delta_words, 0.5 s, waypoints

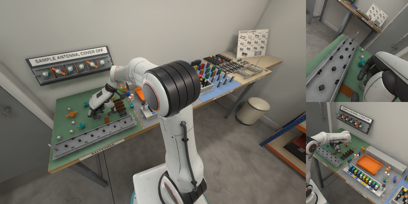R -300 564 431, -5 100 -1, -91 -5 -41, 22, tips 23 36 154, 24 96 157, 9 62 106, -14 58 94, -30 56 84. Base. Camera 611, 0 71 70, 100 0 0

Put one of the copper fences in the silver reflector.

R down 50 near 1 cw 1 tipright 1 close 1t500500500i500500499m500500500r500500500l500500500 B500500500
